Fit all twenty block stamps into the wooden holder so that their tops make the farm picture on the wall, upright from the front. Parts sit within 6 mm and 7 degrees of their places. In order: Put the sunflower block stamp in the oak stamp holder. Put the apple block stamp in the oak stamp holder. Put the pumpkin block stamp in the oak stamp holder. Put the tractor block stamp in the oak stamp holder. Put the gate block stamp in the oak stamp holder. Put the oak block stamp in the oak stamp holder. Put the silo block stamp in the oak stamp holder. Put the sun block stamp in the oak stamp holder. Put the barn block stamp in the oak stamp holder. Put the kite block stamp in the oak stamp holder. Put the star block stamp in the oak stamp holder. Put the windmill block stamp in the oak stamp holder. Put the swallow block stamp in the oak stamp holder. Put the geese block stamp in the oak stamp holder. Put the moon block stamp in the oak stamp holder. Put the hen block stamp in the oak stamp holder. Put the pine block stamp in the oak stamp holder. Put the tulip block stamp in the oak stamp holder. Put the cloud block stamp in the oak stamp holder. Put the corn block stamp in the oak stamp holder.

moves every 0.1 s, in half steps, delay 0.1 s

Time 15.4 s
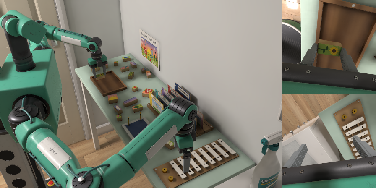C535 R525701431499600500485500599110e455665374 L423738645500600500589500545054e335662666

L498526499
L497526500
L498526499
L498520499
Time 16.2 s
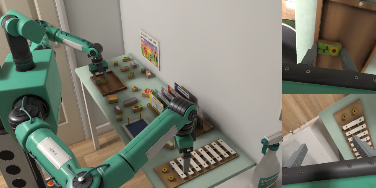C535 R525701431499600500485500599110e455665374 L423747645500600500589500545054e338662667

L501500496
L501502493
hold
hold
hold
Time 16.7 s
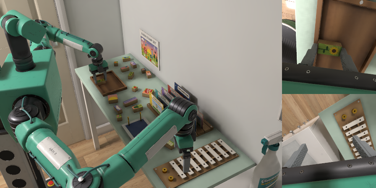C535 R525701431499600500485500599110e455665374 L424747644499600500589501545054e339662667

L498502499500500500510
L498502499500500500504
hold
hold
L498484499
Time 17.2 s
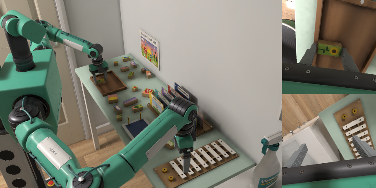C535 R526701431499600500485500599110e455665374 L424748644499600500589501545058e339662667

L498464499
L511454493500484500500
L534458484500460500500
L562472473500434500500
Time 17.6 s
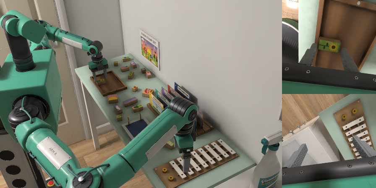C535 R525701431499600500485500599110e455665374 L424741644499600500587500550058e338662667

L584488466500410500500
L593496460498398499479
L596498457500394497500
L594498459501394498500
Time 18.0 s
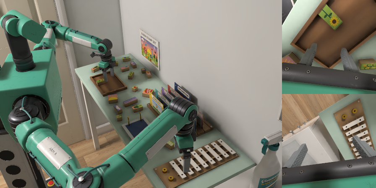C535 R526701431499600500485500599110e455665374 L441738637499600500542501591050e357666672

L594498459500394500500e618516502
L594498459498394499500e614508494
L596498460500394497500
L585508464498406499500
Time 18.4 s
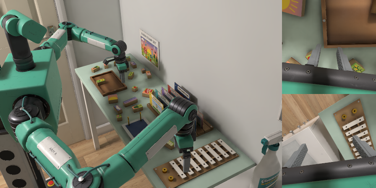C535 R526701431499600500485500599110e455665374 L462738628499600500465500594037e382670672

L567522470498424499500
L542522481501450498500
L515510492501478498500
L500500497
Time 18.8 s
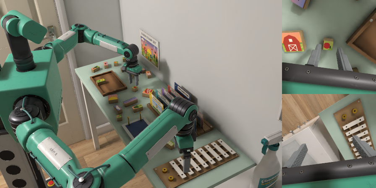C535 R526701431499600500485500599110e455665374 L478742622499600500420499560037e398673669

L497498500
hold
L499512502
L497534503
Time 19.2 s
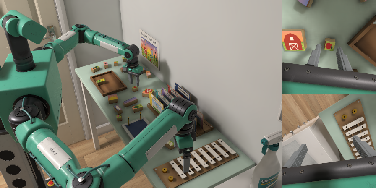C535 R525701430499600500485500599110e455665373 L478742622500600500418500558037e399673669

L495538503
L496522502498500499500
L497506500498500499482
hold
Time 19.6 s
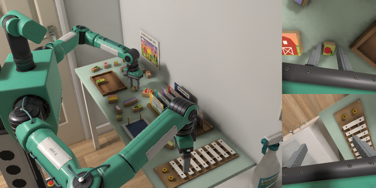C535 R526701431499600500485500599110e455665374 L478748622500600500419500558037e399675668

hold
hold
L500478500
L498446499500500500490
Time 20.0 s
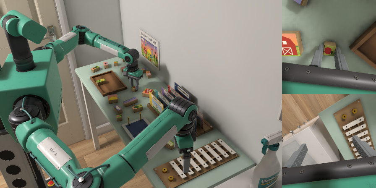C535 R526701431499600500485500599110e455665374 L478748622500600500419500558026e398675668

L485432503500514500500
L461442509500540500500e465474510
L436460517500568500500
L417480522502590501500
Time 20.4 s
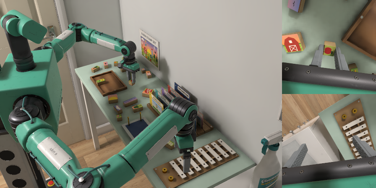C535 R526701431499600500485500599110e455665374 L472736624500600500432501573026e394671670

L406494525502600501500
L403498526502604501500
L404498524502606501500
L404498524502606501500
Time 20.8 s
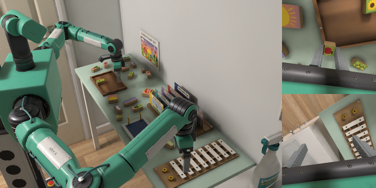C535 R525701431499600500485500599110e455665374 L452735629500600500501500600026e373668673

L404498524500606500500
L403500526500606500500e394484484
L413506523502596501500e405490480
L431514518502576501500
